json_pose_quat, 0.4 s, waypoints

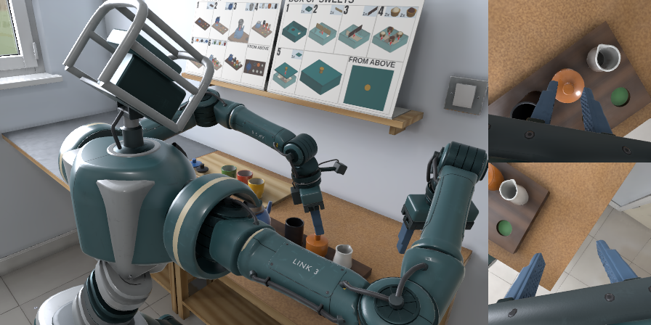R 363 -469 187, 19 18 -97, 70 -72 1, 72. L 388 -217 110, 17 -22 -96, -76 -65 2, 33. Base. Camera -332 -639 631, 67 63 -40, 69 -72 1
{"right": {"position": [0.363, -0.469, 0.187], "rotation": [0.047, -0.919, -0.372, -0.123], "gripper": 0.072}, "left": {"position": [0.388, -0.217, 0.110], "rotation": [0.067, 0.900, -0.413, 0.123], "gripper": 0.033}, "base": [0.000, 0.000, 0.000]}

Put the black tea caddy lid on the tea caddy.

{"left": {"position": [0.387, -0.217, 0.136], "rotation": [0.066, 0.900, -0.413, 0.122]}}
